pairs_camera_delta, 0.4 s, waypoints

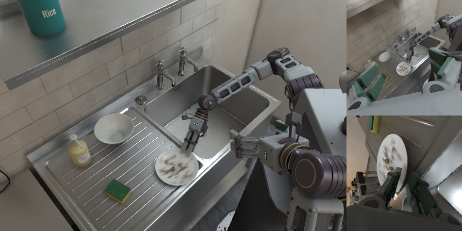R 73 150 1340, -38 92 7, 32 6 94, 25. L 204 48 700, -23 -24 94, 96 -19 19, 112. Camera 1414, 1 -66 -75

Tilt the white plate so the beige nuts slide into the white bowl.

R: position x=-1 y=+0 z=-1 rotation rx=+0.0 ry=+0.1 rz=+0.0 grip=+1 | L: position x=-2 y=+0 z=+0
